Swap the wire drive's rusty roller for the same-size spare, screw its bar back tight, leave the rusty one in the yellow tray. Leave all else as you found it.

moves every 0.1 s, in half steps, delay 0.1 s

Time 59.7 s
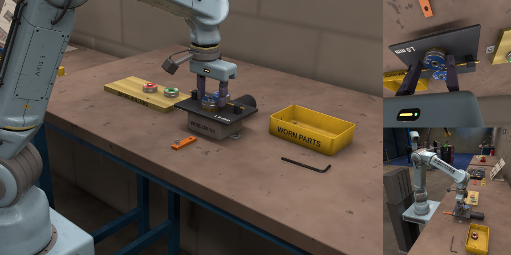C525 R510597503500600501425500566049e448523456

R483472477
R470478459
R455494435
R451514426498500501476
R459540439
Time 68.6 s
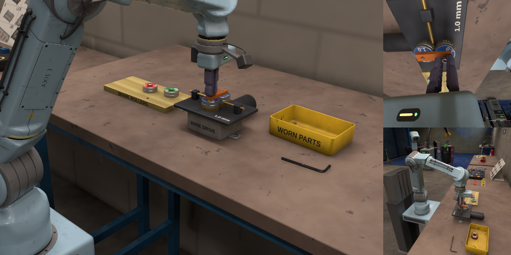C525 R513593499500600500448500415009e454526445

R498502501500590500500
R499502503500604500500
R499502503501602502500
R499502503501602502500
R502502504500602500500e493496514
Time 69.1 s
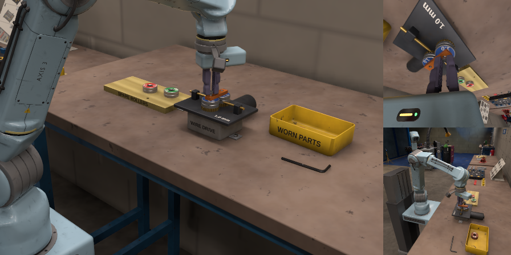C525 R513593499500600500404500473009e450524450

R502502504500602500500
R503502503500602500500
R503502503500604500500
R505502502501602502500
R505502502501602502500
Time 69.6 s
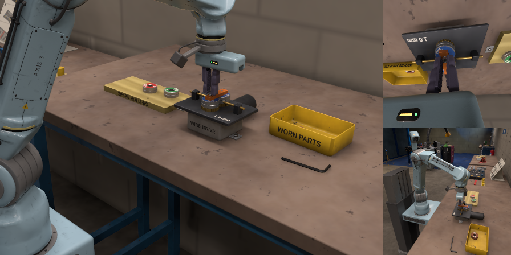C525 R513593500500600500424500565009e448523455

R504502500500602500500
R506502499500604500500e499500507
R506502499500602500500
R505502498500600500500
R505502498500602500500
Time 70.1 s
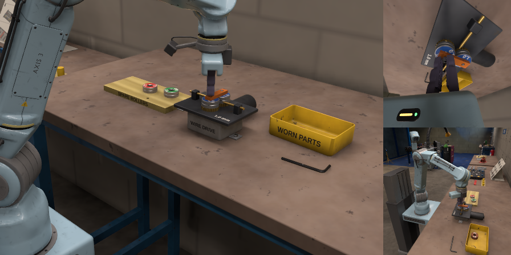C525 R514593501500600500502500600009e447522458

R505502496502602499500
R505502496502604499500
R504502494501602502500
R504502494501604502500
R502502495500602500500e499500503
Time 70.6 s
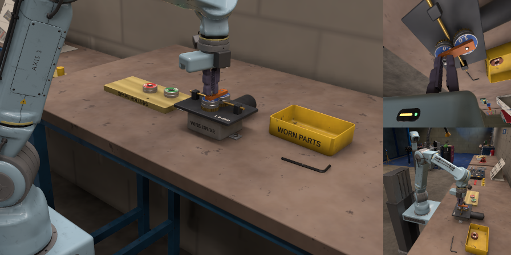C525 R515593500500600500589500546009e445522462

R501502493500602500500
R501502493503602501500
R499502494500602500500
R499502494500602500500
R498502495500602500500
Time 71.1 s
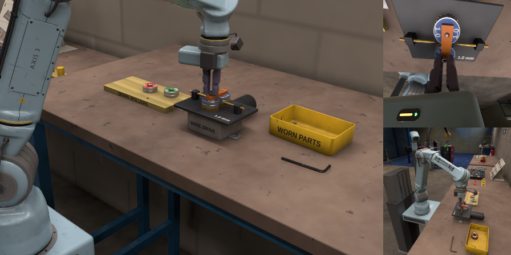C525 R515593499500600500592500460009e444522464

R498502495500602500500
R498502496500574500500
R499502498500534500500
hold
R499502498500500500500
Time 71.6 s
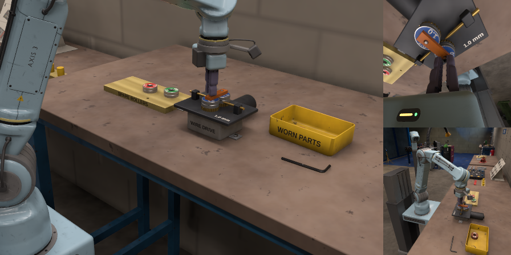C525 R514593499500600500533500406009e443521465

R499502498500500500510
R501502497500472500506
R504502498500430500500
R505500502500404500500e512502488
R506498504500398500500
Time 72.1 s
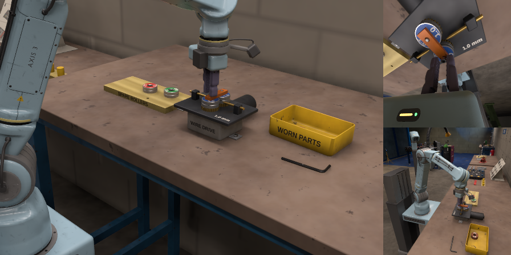C525 R515593498500600500555500416015e443521465

R505496502500398500500
R502498505499398498500
R501500506499398498500
R501500506498398501500
R500500504498396501500e510504489
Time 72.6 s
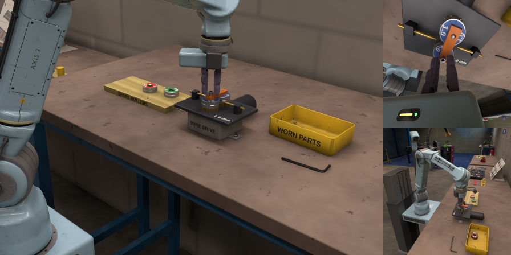C525 R515593499500600500600500498015e445522463

R498500505500396500500
R495500504500400500500
R494500507499398498500
R495500504499398498500
R495500502497396499500e507500486
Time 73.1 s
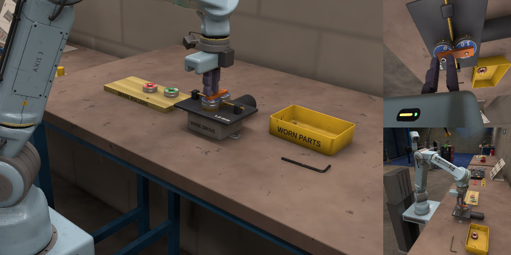C525 R515593501500600500557500582015e446522460

R494502501498398501500
R495500498500398500500
R493500499500398500500
R495500498499396498500
R497500497499396498500
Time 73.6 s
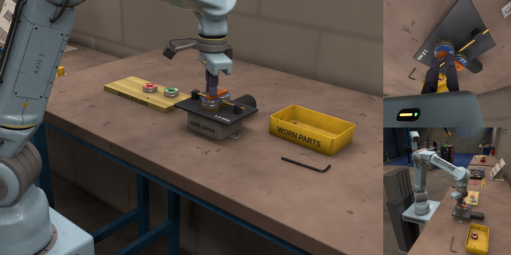C525 R513593501500600500464500593015e447522457

R496500495500398500500e505504482
R496500495500400500500
R498500495499396498500
R498500495499396498500e509502481
R501500493500398500500
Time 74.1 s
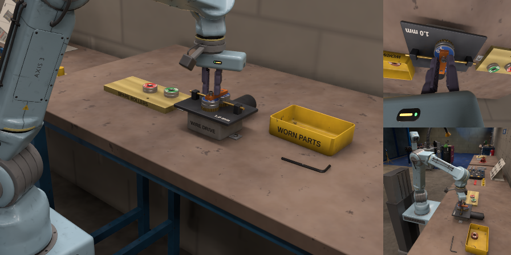C525 R512593500500600500403500522015e448523453

R503500492500398500500
R502500495500396500500
R505500496499396498500e522512475
R505500498499416498485
R503500501500492500500
